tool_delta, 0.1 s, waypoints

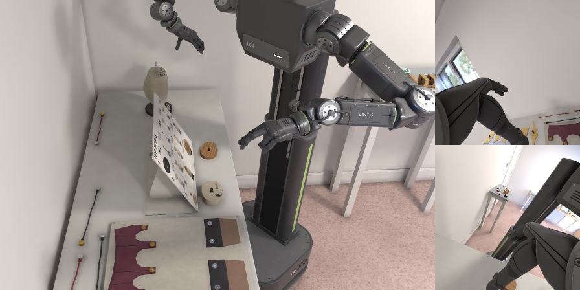R -87 726 1596, 1 97 25, 100 0 -4, 81, tips 12 -11 103, 18 89 104, 3 90 106, -11 91 102, -23 88 86. L 119 661 865, -60 79 -11, 67 57 47, 81, tips 13 10 103, 20 -89 104, 5 -89 105, -8 -33 56, -18 -33 50. Base. Camera 1124, 2 60 80, 100 -4 0

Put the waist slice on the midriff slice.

R465508515495499522500t500500500i500500500m500500500r500500500l500501500 L499500500500500500500t500500500i500500500m500500500r500500499l500500500 B500500500
